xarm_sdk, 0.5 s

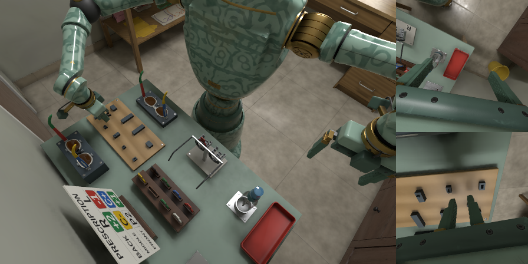R 507 -284 48, -18 2 -98, -8 -100 -1, 22. L 398 434 310, 0 0 -100, 0 100 0, 110. Base. Camera 736 235 759, -45 -22 -86, -53 85 6
right.set_servo_cartesian([506.7, -284.0, 47.8, -179.7, 10.6, -4.5])
right.set_gripper_position(169)
left.set_servo_cartesian([397.8, 434.0, 309.8, -180.0, 0.0, -180.0])
left.set_gripper_position(850)
base.move(0.0, 0.0, 0.0)

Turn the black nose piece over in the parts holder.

right.set_servo_cartesian([497.2, -301.2, 40.2, -180.1, 11.2, -12.4])
left.set_servo_cartesian([397.8, 434.1, 309.7, -180.0, 0.0, -180.0])
base.move(0.0, 0.1, 0.0)
